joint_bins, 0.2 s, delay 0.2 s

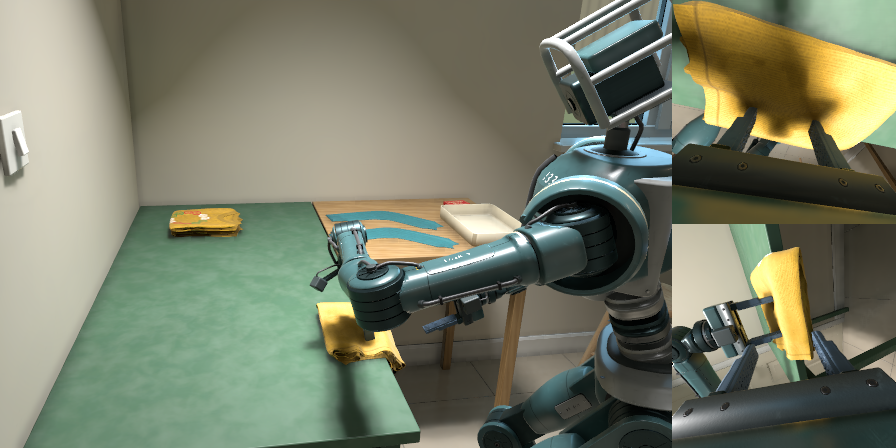R joints 13 30 -72 130 -28 -53 142, 335 41 44, 74 58 -35, -27 -22 -94, 73. L joints 70 35 -81 94 85 -86 97, 440 117 21, -15 -13 -98, 63 -78 1, 70. Torso joints 315. Base. Camera 13 1096 616, 43 -84 -33, -88 -47 3

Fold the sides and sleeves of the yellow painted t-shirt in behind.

120 126 133 115 108 147 141 201 128 128 128 128 128 128 128 161 128 128 128 128
